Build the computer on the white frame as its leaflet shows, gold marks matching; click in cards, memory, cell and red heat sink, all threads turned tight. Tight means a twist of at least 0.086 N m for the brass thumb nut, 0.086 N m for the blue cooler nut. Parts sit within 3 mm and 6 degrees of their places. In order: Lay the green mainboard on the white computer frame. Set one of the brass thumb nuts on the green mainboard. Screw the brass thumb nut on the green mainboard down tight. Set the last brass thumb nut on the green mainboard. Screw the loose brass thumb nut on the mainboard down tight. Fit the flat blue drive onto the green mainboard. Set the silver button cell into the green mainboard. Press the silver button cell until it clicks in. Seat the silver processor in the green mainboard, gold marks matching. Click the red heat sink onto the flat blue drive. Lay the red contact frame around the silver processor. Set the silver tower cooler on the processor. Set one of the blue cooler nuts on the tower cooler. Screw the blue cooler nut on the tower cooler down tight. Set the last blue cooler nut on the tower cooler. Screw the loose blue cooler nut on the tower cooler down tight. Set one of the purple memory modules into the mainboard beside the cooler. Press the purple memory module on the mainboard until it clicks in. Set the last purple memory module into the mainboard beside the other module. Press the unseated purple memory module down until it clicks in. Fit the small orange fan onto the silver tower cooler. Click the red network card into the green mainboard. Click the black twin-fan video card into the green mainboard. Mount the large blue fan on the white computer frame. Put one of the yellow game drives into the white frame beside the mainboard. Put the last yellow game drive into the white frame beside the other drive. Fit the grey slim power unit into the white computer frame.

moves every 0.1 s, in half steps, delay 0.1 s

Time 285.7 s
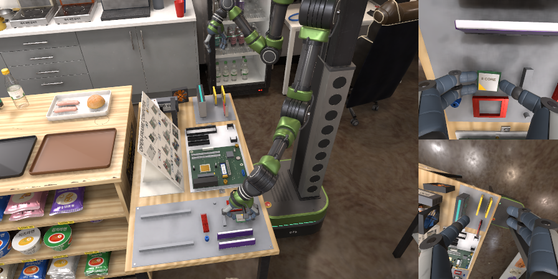C541 R503690666500600500586500550065t500458645i512540646m488540646e577694653 L521761439500600499400500495030t500524630i512477631m488477631e580689514

Lt500499498i500500498m500500498
Lt500499497
Lt500496498i500503499m500503499
hold
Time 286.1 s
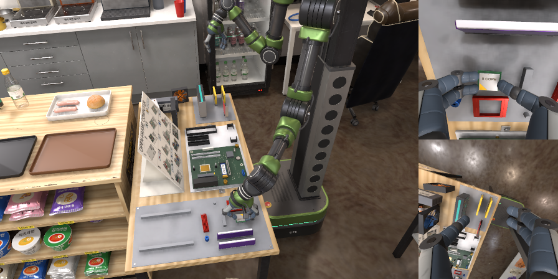C541 R503690666500600500586500550065t500458645i512540646m488540646e577694653 L521761439500600499400500495028t500522629i512477630m488478630e580689514

hold
L502496501t500497500
L502494501
Lm500503499
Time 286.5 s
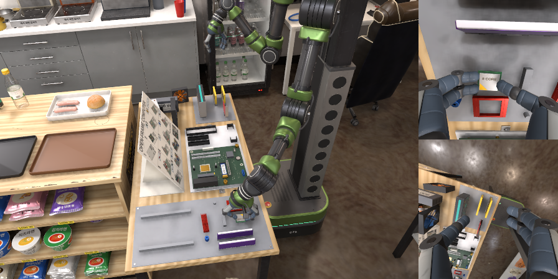C541 R503690666500600500586500550065t500458645i512540646m488540646e577694653 L521761439500600499400500495027t500522628i512478630m488478630e580689514

hold
Lt500497499i500502499
hold
Lm500503500
hold
